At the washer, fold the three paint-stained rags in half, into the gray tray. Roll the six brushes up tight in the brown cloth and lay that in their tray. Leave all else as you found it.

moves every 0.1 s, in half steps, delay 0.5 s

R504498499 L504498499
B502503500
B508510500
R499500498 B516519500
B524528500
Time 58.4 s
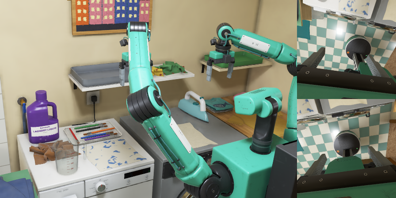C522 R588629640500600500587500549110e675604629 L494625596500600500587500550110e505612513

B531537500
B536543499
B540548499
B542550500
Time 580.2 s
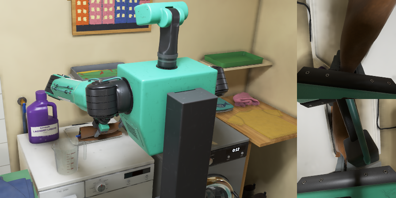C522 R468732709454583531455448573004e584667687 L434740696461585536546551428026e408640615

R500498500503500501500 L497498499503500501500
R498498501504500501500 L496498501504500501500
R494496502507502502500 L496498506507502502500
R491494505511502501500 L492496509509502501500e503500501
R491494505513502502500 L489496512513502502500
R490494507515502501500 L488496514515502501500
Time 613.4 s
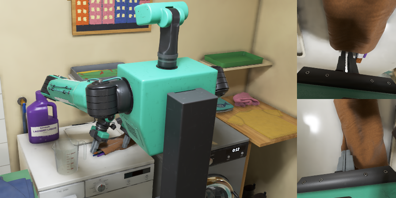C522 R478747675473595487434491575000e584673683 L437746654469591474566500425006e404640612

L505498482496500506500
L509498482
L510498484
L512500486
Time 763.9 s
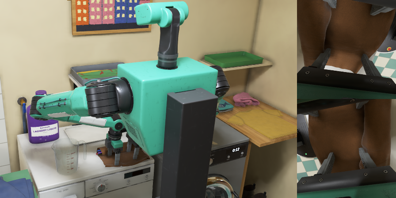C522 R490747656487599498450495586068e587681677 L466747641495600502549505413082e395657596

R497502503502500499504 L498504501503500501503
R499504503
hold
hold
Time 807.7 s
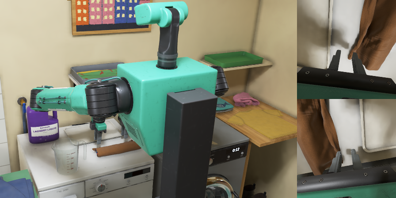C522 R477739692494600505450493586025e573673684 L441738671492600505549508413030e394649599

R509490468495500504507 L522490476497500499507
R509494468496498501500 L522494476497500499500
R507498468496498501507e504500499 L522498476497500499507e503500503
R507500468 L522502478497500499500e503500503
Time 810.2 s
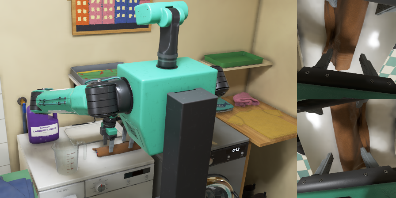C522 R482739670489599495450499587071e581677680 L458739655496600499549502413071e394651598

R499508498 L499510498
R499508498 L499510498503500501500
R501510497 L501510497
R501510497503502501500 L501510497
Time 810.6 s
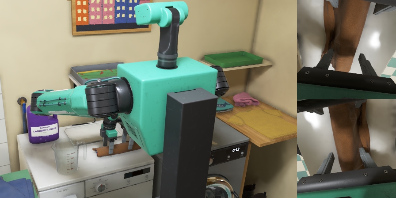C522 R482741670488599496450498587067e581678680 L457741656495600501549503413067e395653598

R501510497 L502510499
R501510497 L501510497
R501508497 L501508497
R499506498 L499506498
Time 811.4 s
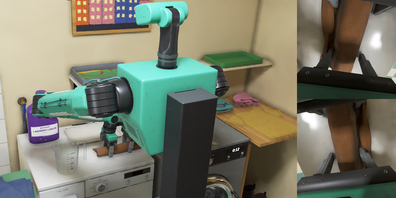C522 R482746670487599498451496587067e581680678 L457746655494600502549504413067e396655598

hold
R500498500500500500497 L500498500500500500497
R498498501500500500496
R498498501500500500497 L498496501500500500497
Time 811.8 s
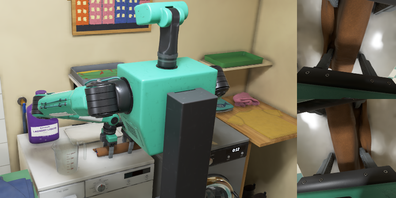C522 R482747670487599498451496587067e581681678 L457747655494600503549505413067e396656598

R500498500 L498496501
R500498500500500500497 L498498501500500500497
R500498500 L500498500
R498498501500498500497 L500498500500500500497
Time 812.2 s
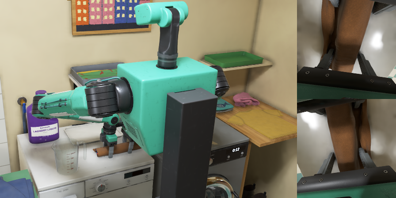C522 R482747670487599498451496587063e581681678 L457747656494600502549505413064e396656598

L500498500
R500498500500500500497 L500498500500500500497
R500498500 L500498500
R500498500499500498497 L500498500499500498497e502494506
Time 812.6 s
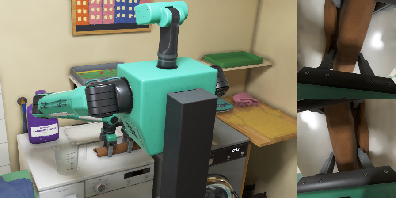C522 R482747671487599497451496587058e581680678 L457747656494600502549504413058e396656598

R500498500 L500498500
R498498501500500500497 L500498500500500500497
L500500500
R500498500500500500497 L500500500500500500497
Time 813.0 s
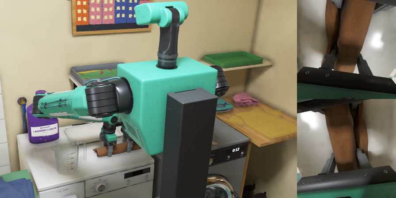C522 R482747671487599497450496587052e580680678 L457747656494600502549504413052e397656598

R500498500 L500498500
R500498500500500500497 L500498500500500500497
hold
R499500498500500500497 L499498498500500500497
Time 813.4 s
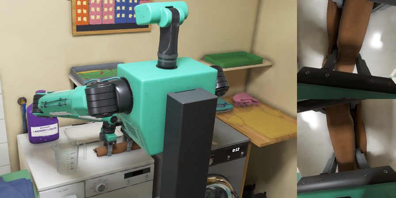C522 R481747672488599497450497587046e580680678 L456747657495600501549504413047e397655599

hold
R501498497500500500497
hold
L500500500500500500497
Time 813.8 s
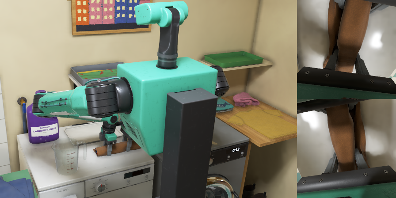C522 R481747672488599497450497587040e580680678 L456747657495600501549504413041e397655599

L500500500500500500508
hold
hold
R499500498500500500497
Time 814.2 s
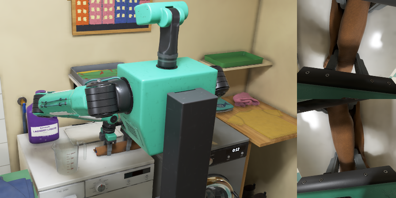C522 R481747672488599497450497587034e580680678 L456747657495600501549503413039e397655599

R499500498500500500508
hold
hold
R499498498500500500497
R500498500500500500508
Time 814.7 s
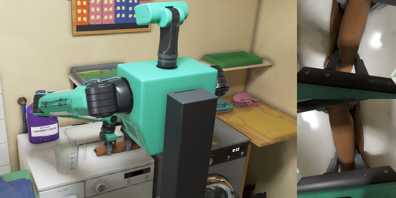C522 R481747672488599497450497587034e580680678 L456747657495600501549503413038e397655599

R499500498500500500508 L499500498500500500508
hold
R501500497
hold
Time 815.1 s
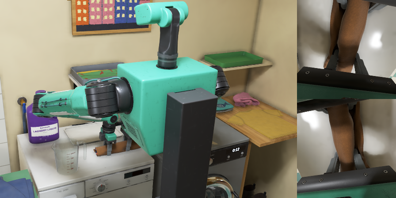C522 R481747672488599497450497587033e580680678 L456747657495600501549503413038e397655599

hold
hold
R501498497 L501498497
R501496497 L501496497
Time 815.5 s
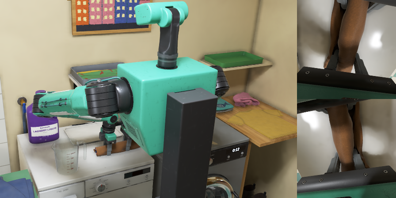C522 R481747672488599497450497587031e580680678 L456747657495600501549503413037e397655599

R501492497497500499500 L499492498
R501490497 L499490498497500499500
R501488497497500499508 L501488496495500497500
R503486495497500497500 L503488495495500497508
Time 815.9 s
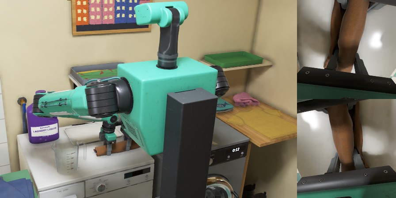C522 R481747672488599496450497587031e580680678 L456747657495600501549503413037e397655599

R504484492492500496500 L504486492492500496500
R505484490490500495497 L507482489490500495500
R505482490490500495500 L507482489490500495508
R506482487489498493500 L506482487489500493500
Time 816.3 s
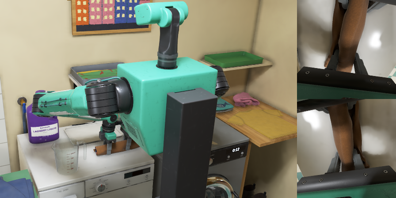C522 R481745672489599495450499587030e580680679 L456746657496600500549502413036e396654599

R503488491492498496500 L505488490492500496508
L503494495497500499500
R501498497
hold
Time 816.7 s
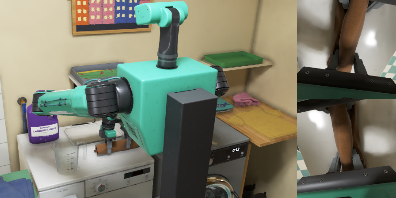C522 R482743671492599489451505587027e579679679 L457743656499600494549495413034e396654599

hold
hold
hold
hold
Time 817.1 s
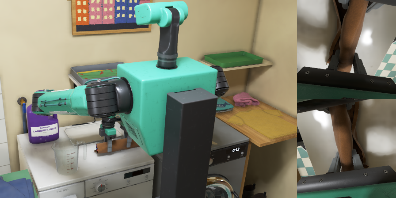C522 R483741669494599485450510586027e578678680 L458741655501599490549490413033e396653599

R503490495495500497500 L503490495497500497500
R505482490492500494500 L506482492492500494500
R506480486489500493500 L506482487489498493500
R508484485487500494500 L506484486487500494508
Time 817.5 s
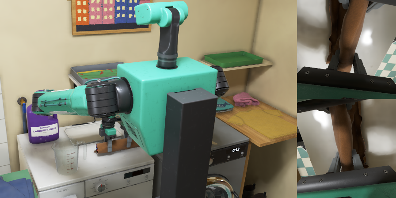C522 R483741669494599485450510586027e578678680 L458741655501599490549490413033e396653599

R509488482487500494500 L509488482487500492500
R510490480487500492500 L511490482485500492500
R512492479484500490500 L510492480485500492500
R510492480485498492500 L511492482487500492500
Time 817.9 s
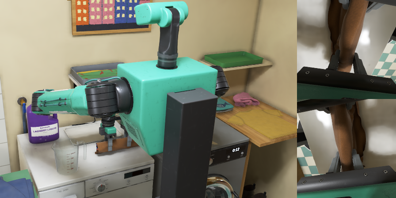C522 R483739668497598481451515586027e578678680 L458739654504599486549486414033e396653599

R511492482485498492500 L509492482487500492500
R511492482485500492500 L511492482485500492500
R509492482487500494500 L509494482487500494500
R508494487492500494500 L506496487492500496500
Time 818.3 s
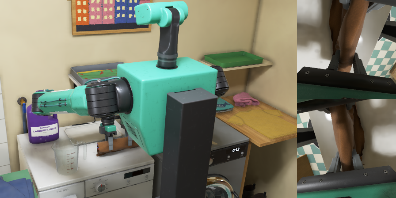C522 R485736665502596472452526584027e577678680 L460737650510596475548474416032e396653599

L503496491495500497500
hold
R501498497 L499498498
hold
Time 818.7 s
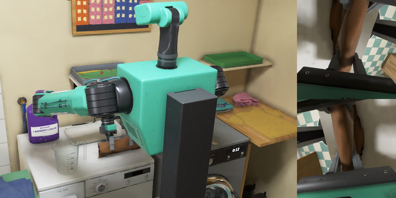C522 R487735661508592461454538581027e576678680 L463735647516593466546462420032e397654599

hold
R500498500 L498498501503500501500
R499498503501498502500 L497498503
R496498506503498503500 L494498506505500503500
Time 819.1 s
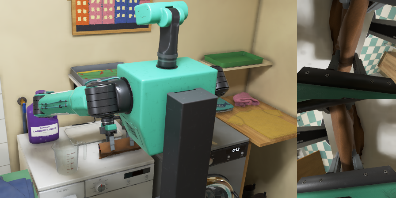C522 R488735660509591459455540580027e575679680 L463735646518591463545459421032e397655599

R493500511505500503500 L493500511506500504500
R492500513508500504500 L490500514508500504500
R490498516508500504500 L488498516508500504500
R488498516508500504500 L488498516508500506500
R488498516508500504500 L488498516508500506500e501486508
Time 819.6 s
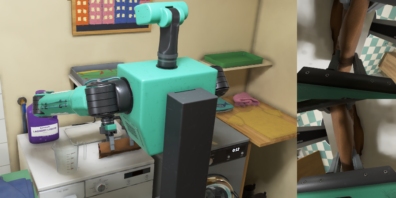C522 R487735660509591459454540580027e575679680 L463735646517591463545460421032e397655599

R488498516508498506500 L488500516510500505500
R488498516508498506500 L489498518509500503500
R488500516508500506496 L488500516508500504500
R486500515510500505509 L486500515508500506500
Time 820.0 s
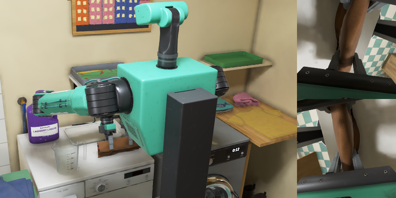C522 R486735664507593464454535581027e575678680 L461735649515594468546465419032e397654599

R485500513508500504490 L485500513508500506500
R487500511508500504500 L485498511508500504508
R491498505505500503506
L497498499503500501508
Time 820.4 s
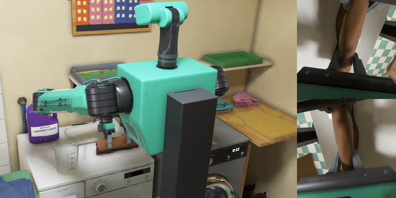C522 R483735668503595469452529583027e574677681 L458735653511596474548471417032e396652600

L501498497
L501498497500500500508
hold
hold
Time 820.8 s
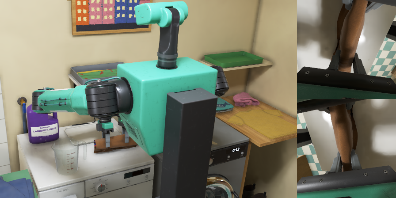C522 R480736671500597475452522585021e572677681 L455736656508597479548478415031e396651600

hold
R499498498 L499498498
R492500502503500503500 L492498502505500503500
R485500507508500504500 L486500509508500504500
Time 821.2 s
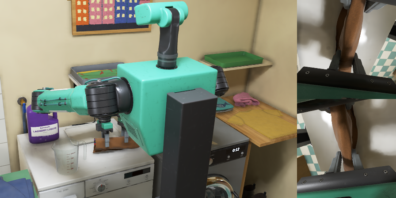C522 R479735671500597475452522585027e572676681 L454736657507598480549479415029e396651600

R482502508508500504500 L482500510508500504500
R482502508508500504500 L482500508508500504500
R482500510508500506500 L482498508508500504500
R482500510508500506500 L482498508508500504500
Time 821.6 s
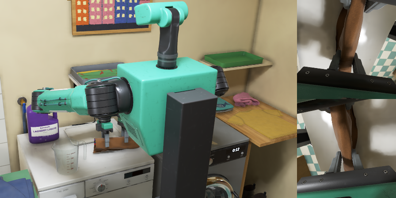C522 R479735671500597475452522585027e572677681 L454736657508598480549479415029e395651600

R484500509508500506500 L482500510508500506500
R483500507509500503500 L482500510508500506500
R482500508509500503500 L483500507508500504500
R480500509508500504500 L482500508509500503500
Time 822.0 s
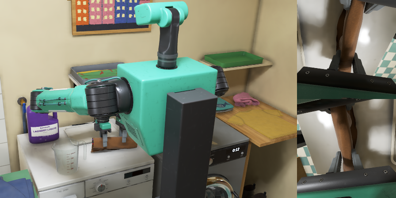C522 R476736673497598480451516586027e570677681 L451736659505599485549484414029e394650599

R482502508508500506500 L482502508509500503500
R483502507508500506500 L482502508508500504500
R484504509508502504500 L484502509506500506500
R485502511508502504500 L484502509508500506500
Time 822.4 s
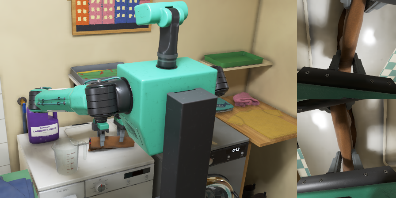C522 R472736675494599486450509586027e568676681 L447737661501600490550491414029e393650598

R484502509508500504500 L484504509508500504500
R483502507508500504500 L484504509508500504500
R482504508508500504500 L484502509508500504500
R484504509508500506500 L484502509508500504500
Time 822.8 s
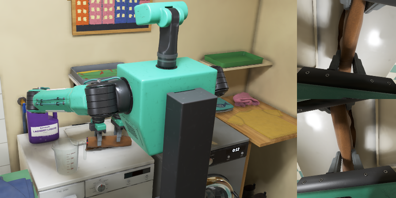C522 R468737677490599492450502587027e566676681 L443737663499600496550497413029e392649596

R486502509506500504500 L484502509506500504500
R490502507506500504500 L487502506506500504500
R491502505 L491500505505500503500e501496504
R496500501503500501500
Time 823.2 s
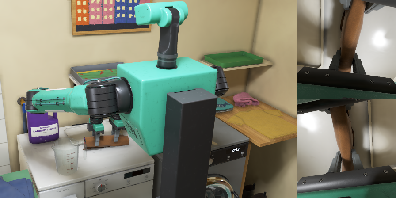C522 R464738680488599497451496587027e563677680 L439739666495600501549504413029e391649595

R498498501 L498496501
hold
hold
hold
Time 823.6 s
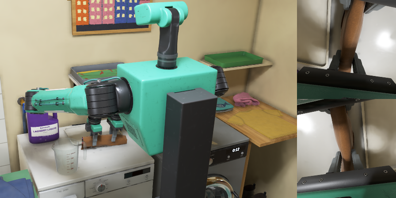C522 R460739682485599502451491587027e562677680 L436740668492600506549509413029e390649594

R501498497500500500503 L501500497
hold
R501498497500500500504 L502502499
R502498499 L500502500
R502498499500500500504 L500504500
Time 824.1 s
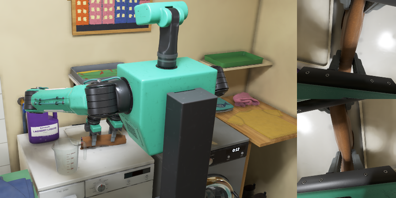C522 R460739683484599503451490586027e561677680 L435740668492599507549510414029e390649594

L500504500
R500496500500500500505 L502504499
L500504500
R501498497500500500506 L500506500
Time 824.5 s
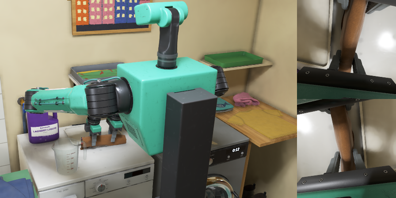C522 R460739683484599503451490587033e561677680 L435740668492599507549510414029e390649594

L502506499
R501500497500500500505 L501506497
L501506497498500501500
R501498497498500501506 L502508499
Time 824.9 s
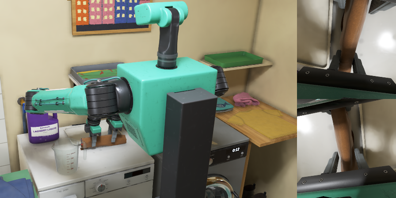C522 R460739683484599503451490587042e561677680 L435742668492599507549510414029e391650594

L502508499
R504498499499500498503 L500506500500500500500
L500504500
L501502497
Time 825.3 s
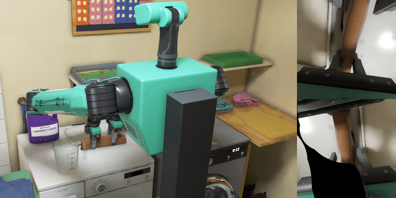C522 R460739683484599503451490587053e561677680 L434743669492599507549510414029e391651595

hold
hold
hold
R499500498
